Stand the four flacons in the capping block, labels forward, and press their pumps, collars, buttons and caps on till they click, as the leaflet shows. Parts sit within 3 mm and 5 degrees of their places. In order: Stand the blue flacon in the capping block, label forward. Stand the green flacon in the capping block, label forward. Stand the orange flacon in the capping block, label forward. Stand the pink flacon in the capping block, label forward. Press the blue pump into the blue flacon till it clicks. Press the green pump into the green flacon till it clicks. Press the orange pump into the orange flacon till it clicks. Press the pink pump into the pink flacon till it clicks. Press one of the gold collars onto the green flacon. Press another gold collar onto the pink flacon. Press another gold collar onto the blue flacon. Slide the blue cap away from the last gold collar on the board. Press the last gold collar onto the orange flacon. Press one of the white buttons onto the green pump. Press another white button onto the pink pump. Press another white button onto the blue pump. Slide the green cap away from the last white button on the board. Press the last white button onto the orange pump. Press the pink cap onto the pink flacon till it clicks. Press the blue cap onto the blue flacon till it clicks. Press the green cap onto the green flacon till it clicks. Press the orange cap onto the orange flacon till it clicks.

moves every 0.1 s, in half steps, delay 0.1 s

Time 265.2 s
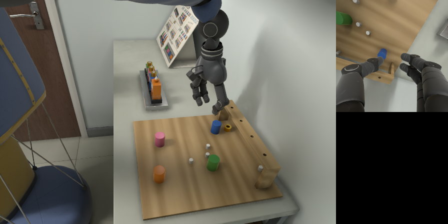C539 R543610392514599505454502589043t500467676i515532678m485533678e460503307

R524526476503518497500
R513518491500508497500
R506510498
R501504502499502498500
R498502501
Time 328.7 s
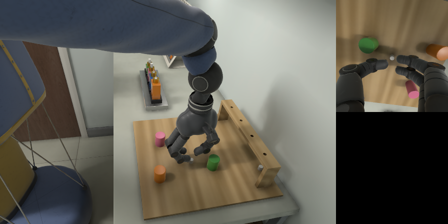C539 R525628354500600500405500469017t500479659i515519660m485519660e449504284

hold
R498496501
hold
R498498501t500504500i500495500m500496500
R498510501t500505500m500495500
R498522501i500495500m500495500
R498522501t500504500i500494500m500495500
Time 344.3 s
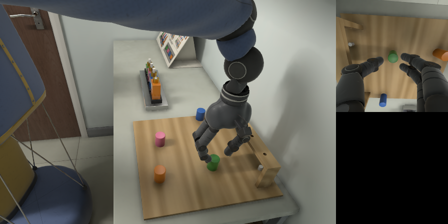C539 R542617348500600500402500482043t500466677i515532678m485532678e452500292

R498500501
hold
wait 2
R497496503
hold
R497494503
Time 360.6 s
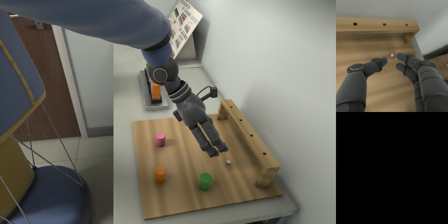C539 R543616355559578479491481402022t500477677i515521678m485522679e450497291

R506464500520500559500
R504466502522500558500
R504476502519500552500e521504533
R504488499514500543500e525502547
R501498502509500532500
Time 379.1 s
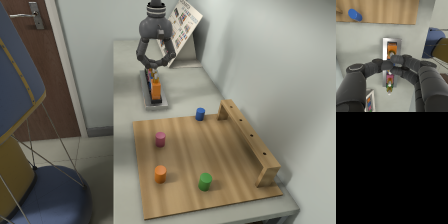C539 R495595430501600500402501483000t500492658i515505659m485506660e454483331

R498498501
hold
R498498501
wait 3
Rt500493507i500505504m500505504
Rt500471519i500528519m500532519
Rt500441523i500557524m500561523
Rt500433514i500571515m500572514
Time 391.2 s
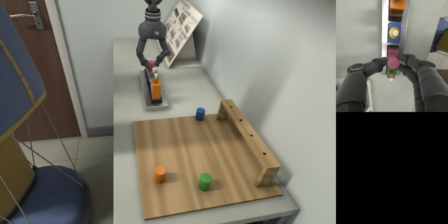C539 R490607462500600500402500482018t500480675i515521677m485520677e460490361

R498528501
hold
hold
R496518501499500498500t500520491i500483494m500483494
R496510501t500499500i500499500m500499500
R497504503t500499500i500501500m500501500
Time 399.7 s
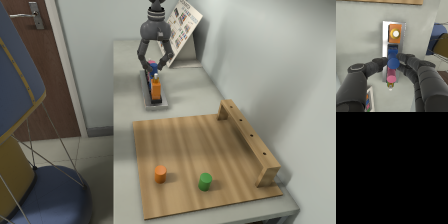C539 R494602445499600501402499482019t500479676i515520677m485522678e458486344

R497508503
hold
Rt500531485i500476490m500472488
Rt500534482i500473488m500469486
R498502501t500538479i500470486m500466484
R498510501
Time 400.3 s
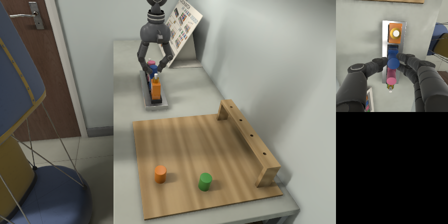C539 R494604445499600501402499482018t500480676i515520677m485522677e459487344

R497516503
R497522503
R498528501t500538478m500468486
R497526503
hold
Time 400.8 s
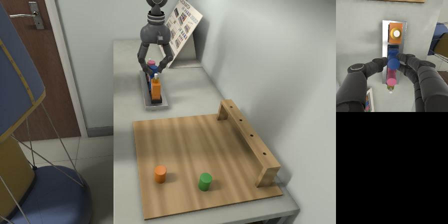C539 R494605445499600501402499482018t500480675i515520677m485522677e459488344

R496526501
hold
R496524501t500529486i500477491m500475491
R496516501t500510497i500492498m500491498
R496508501t500499500i500501500m500501500
R496504501t500498500i500502500m500502500
R496500501t500497500i500503500m500503500e497496503
R497496503t500497500i500504500m500503500
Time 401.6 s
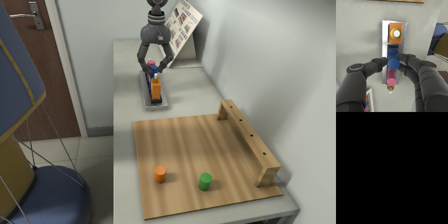C539 R494605445499600501402499482023t500477675i515523677m485524678e459487344

Rt500491500i500509500m500507500
Rt500491501i500508501m500507500
Rm500505500
Rt500497501i500502501
hold
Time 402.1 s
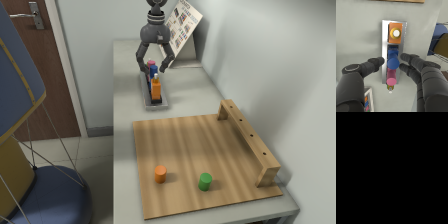C539 R494604445499600501402499482040t500468676i515531678m485531678e458487344

hold
R498500501
hold
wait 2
R499476498t500499500
R502452490
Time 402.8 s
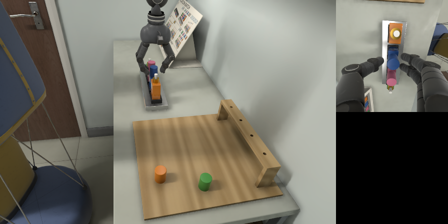C539 R494604444499600501402499482042t500467676i515532678m485532678e458487344

R509442468
R519448446
R529470424
R533494410e487496434
R535508403
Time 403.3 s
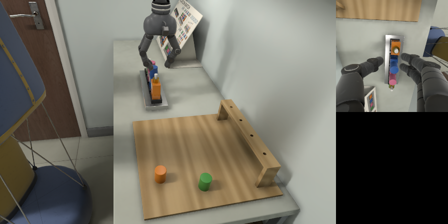C539 R499593430499600501402499482043t500466676i515532678m485532678e453481334

R533512407499500498500
R533516410
R534518409e491512441
R534518406e490510443
R533516407
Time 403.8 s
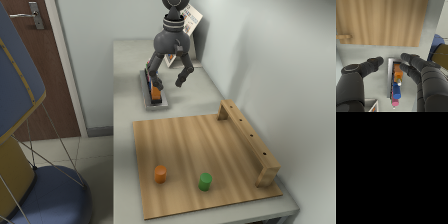C539 R508598404499600501402500482043t500466676i515532678m485532678e450483316

R533516407
R533516407
R534516406
R534516406e487512455
R533516407
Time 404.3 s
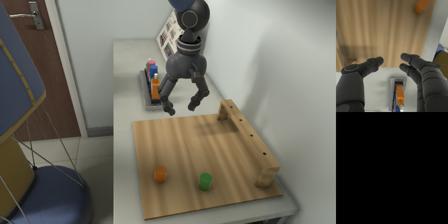C539 R518603378499600501402499482043t500466676i515532678m485532678e447487299

R533516407
R533516407i500501500
R533516407
R533518407497500497500e491516468
R533518410e493514474
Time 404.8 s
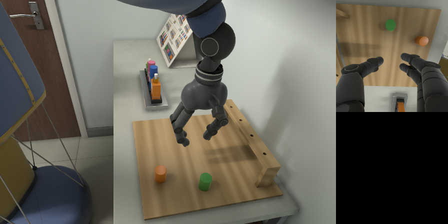C539 R527608351499600501402500482043t500466676i515532678m485532678e443491287

R529520421
R523522435e508536469
R516524454e512548468
R509522471e511540477
R504514489
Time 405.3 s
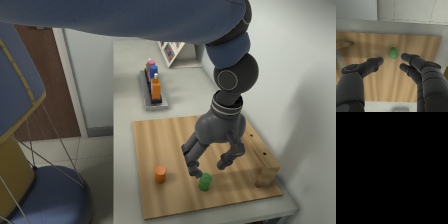C539 R534615333500600501402500482043t500466676i515532678m485532678e442498279

R500504497
hold
R497500503
hold
hold
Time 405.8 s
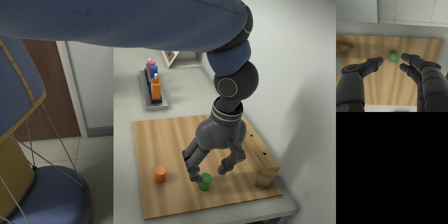C539 R534617332500600500402500482043t500466676i515532678m485532678e443500277

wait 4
R500496503
hold
R497496503
hold
R498498501
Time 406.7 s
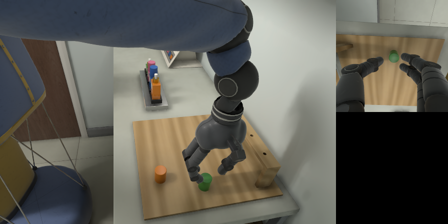C539 R534617332500600500402500482043t500466676i515532678m485532678e443500278

R494514500
R492530499
R494532500500502500500
R497524503
R497512503
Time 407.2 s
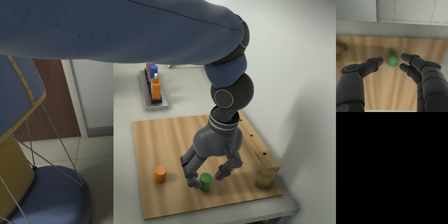C539 R534623331500600500401500483043t500466676i515532678m485532678e444503276

hold
hold
hold
R500500503498498501500t500504500i500496500m500497500
R500502503t500505500i500495500m500496500
Ri500495500
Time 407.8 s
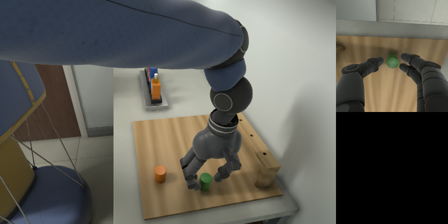C539 R533624332500600500402500482040t500468676i515531678m485531678e444504276

R498498501t500504500i500495500m500496500
Rt500504500i500495500m500496500
Rt500504500i500495500
Rt500504500i500495500m500496500
Rt500504500i500495500m500496500
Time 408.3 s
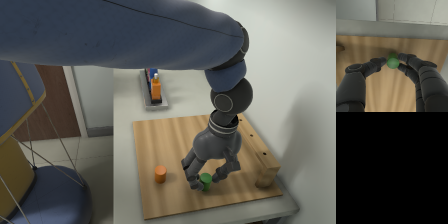C539 R534625331500600500402500482027t500474676i515523678m485525678e445505277

Rt500504501i500495500
Rt500499500i500500499m500496500
Rt500503499i500497499m500499500
Rt500510496i500492497m500494498
Rt500515494i500489496m500492497
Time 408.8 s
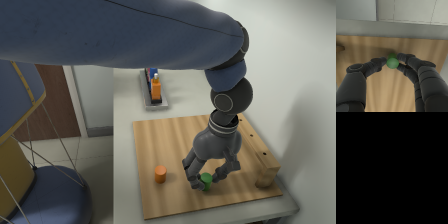C539 R534625332500600500402500482024t500475677i515521678m485522678e445505277

Rt500511496i500491497m500493497
R497492503t500511496i500491497
R495470507m500492497
R493446517i500490497
R487426540t500511496e493464522
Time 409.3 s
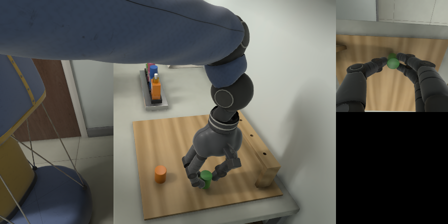C539 R533621332500600500402500482021t500477676i515521678m485522677e444504277

R479422564m500491498e495458534
R472436586t500512496e503468540
R468454597i500489496m500490497e512478540
R466470601t500514495i500488496m500489496e516484542
R465474605t500515495e518486545
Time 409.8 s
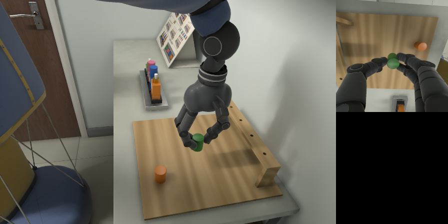C539 R526605355500600499402500482021t500478676i515520678m485522678e444492287

R462474608e518488548
R463474607i500488496e519488549
R465474605e519490552
R465476605e519490555
R465476608e519490558
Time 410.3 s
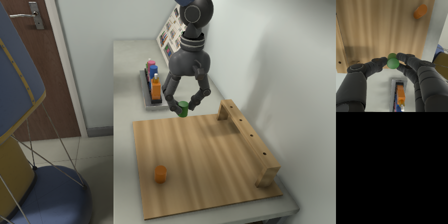C539 R518599381500600499402500482021t500478676i515520678m485522677e447488299

R465476605e517490559
R465476605e514486565
R465474605e499466578
R463474607e496464581
R463474607e504480574
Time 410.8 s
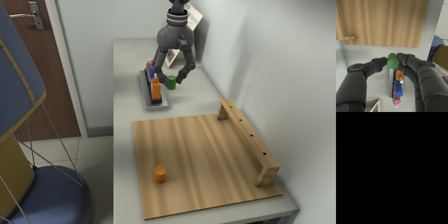C539 R509593409500600499402500482021t500478676i515520678m485522677e450482318

R465476605e508494570
R466476607e508496573
R465476605e505494575
R465474605e504494577
R463476607502500499500e502496578
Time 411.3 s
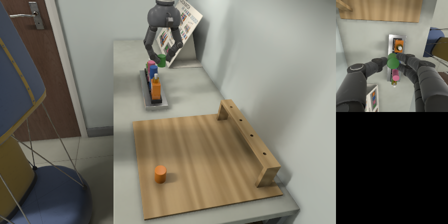C539 R500587438500600499402500482021t500478676i515520678m485522677e451477340

R463476607e499498581
R463478607e496500583
R465484605e496504586
R466502601e500514582
R469526589e508526573
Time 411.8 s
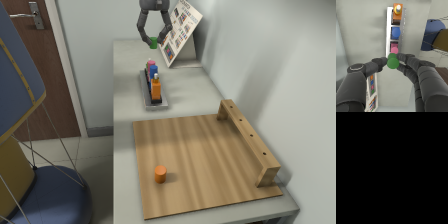C539 R491582467500600499402500482021t500478676i515520678m485522677e449476363

R477552565e521536551
R486566539e529542530
R493560517e526538512
R494546505
R496524501
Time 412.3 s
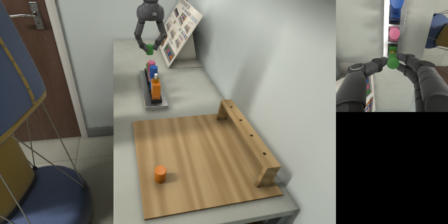C539 R487597479500600499402500482021t500478676i515520678m485522677e454484377

R497510500
hold
hold
hold
R497500500
hold
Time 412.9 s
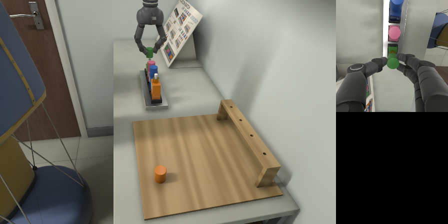C539 R487599480500600500402500482021t500478676i515520678m485522677e455486377

R498498501
hold
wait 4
R497498497
hold
hold
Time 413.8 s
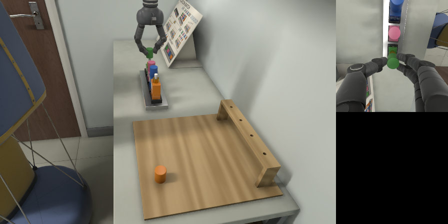C539 R487599479500600500402500482021t500478676i515520678m485522677e455486376

hold
R499510498t500524489i500480493m500481493
R497520497t500537480i500470487m500471487
R497524497t500539478i500469486m500469486
R499524498i500469486m500468485
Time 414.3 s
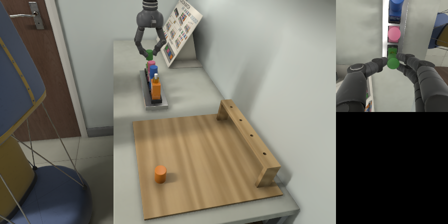C539 R487602479500600500402500482019t500479676i515519678m485522677e456487376

R498526501
R497526500
R497520500
R497514500
R497508500
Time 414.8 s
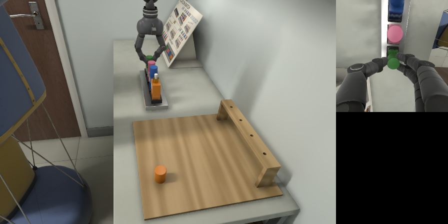C539 R487609479500600500402500482019t500479675i515519678m485522677e459491376

hold
hold
R497508500
R497518500
R497522500
R497526500i500469486m500470487
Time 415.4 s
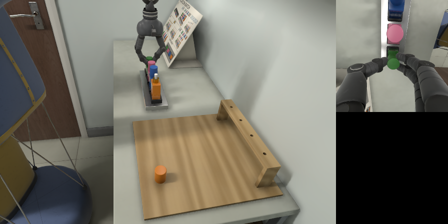C539 R487610479500600500402500482018t500479675i515519677m485521677e460493376

R497526500
hold
hold
R497516500t500520491i500484494m500484495
R497508500t500499500i500499500m500499500
R497504500t500499500i500501500m500501500
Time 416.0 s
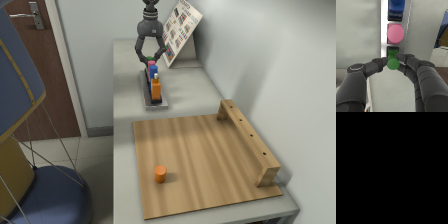C539 R487610479500600500402500482018t500479675i515519677m485522677e460493376

R497500500t500498500i500502500m500502500
R497498500t500498500i500503500m500503500
Rt500492500i500510500m500508500
Rt500490501i500512501m500509501
Rt500493501i500509501m500507501
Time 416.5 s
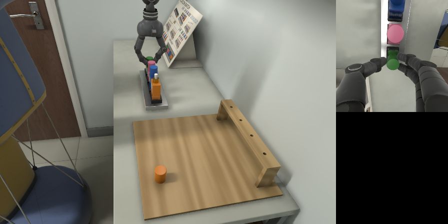C539 R487611479500600500402500482028t500474676i515524677m485526677e460493376

R497492500m500503501
R497470500i500501500e490482498
R499444498e480468496
R499418493m500499500e474458488
R500404479e469452477
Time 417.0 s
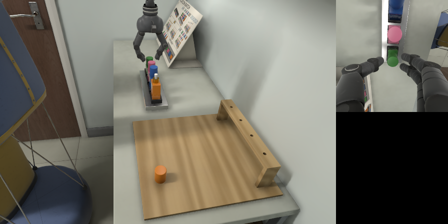C539 R487605478500600500402500482043t500467676i515532678m485533678e457489375

R506416452e475454453
R509440425e485466431
R510474406e497482415
R511500397e505496405
R511514394e506504404
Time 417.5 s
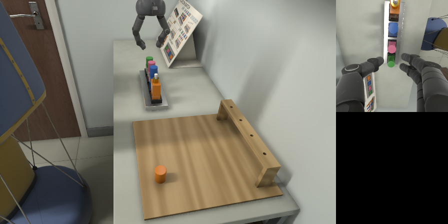C539 R489587463501600500402501482042t500467676i515532678m485532678e452478360

R510518393e503508404
R510520393e502510405
R511520394e499510411
R511522394e494510412
R511522394e492512412
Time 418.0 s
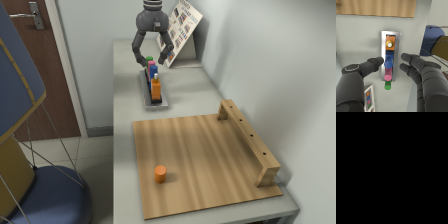C539 R492592433500600501402501482042t500467676i515532678m485532678e452479333

R511520397e489514414
R512518396e486514414
R511518394e481514415
R511520394e480516416
R511522394e478518421
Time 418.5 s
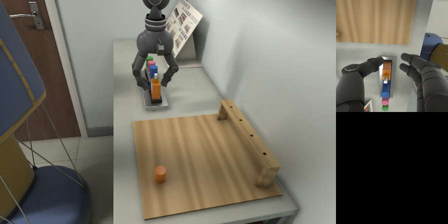C539 R495598404500600501402500482042t500467676i515532678m485532678e447483308

R511520394e475518420
R510518396e472518423
R511518394e472520426
R511520394e469522429
R510520396e469522431
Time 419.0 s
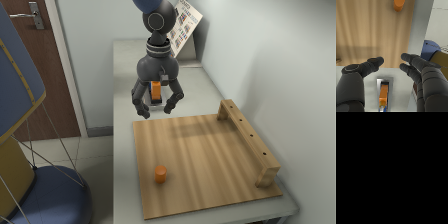C539 R499604374500600501402500482042t500467676i515532678m485532678e439487286

R511520394e468524433
R512520399e469524437
R510524409e474526446
R508526421e479524455
R505526445e488522468
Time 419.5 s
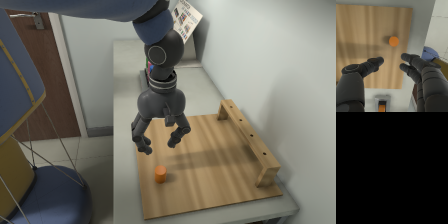C539 R502611346500600501402500482042t500467676i515532678m485532678e430493269

R502524466e496520480
R501516486e502514490
R500506497500500500500e503508495
R498500501
R498500501
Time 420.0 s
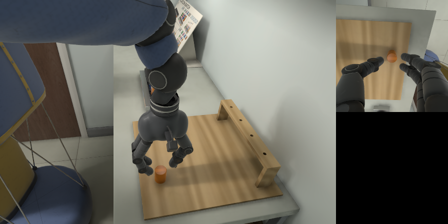C539 R503617337500600501402500482042t500467676i515532678m485532678e428497264

hold
hold
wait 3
R498496504
hold
hold
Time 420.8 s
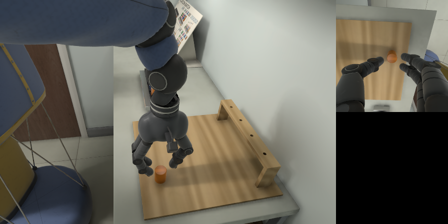C539 R503617337500600501402500482042t500467676i515532678m485532678e428497264

hold
R500510503t500505500i500495500m500495500
R501522504497500500500
R501528504t500505500i500495500m500495500
R500526503t500505500i500495500m500495500
